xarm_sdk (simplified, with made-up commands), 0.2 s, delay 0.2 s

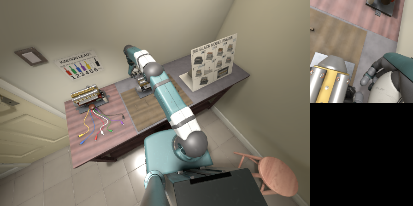R 678 198 1029, -5 -59 -80, 9 80 -60, 8, tips 17 30 106, 18 63 108, 7 43 72. Base. Head -9 60. Camera 6 163 1709, 49 -8 -87, -16 -99 0
arm.set_servo_cartesian([677.8, 197.5, 1028.5, -143.4, 0.9, 173.9])
arm.set_gripper_position(68)
arm.move_thumb(17.3, 30.5, 106.2)
arm.move_index(17.7, 62.8, 108.1)
arm.move_middle(6.6, 43.4, 71.8)
base.move(0.0, 0.0, 0.0)
head.move(-9.0, 59.9)

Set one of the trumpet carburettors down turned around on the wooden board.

arm.set_servo_cartesian([679.7, 200.5, 1042.3, -143.4, 0.8, 173.9])
arm.set_gripper_position(63)
arm.move_thumb(17.2, 31.2, 106.7)
arm.move_index(17.4, 62.7, 108.0)
arm.move_middle(6.6, 43.4, 74.3)
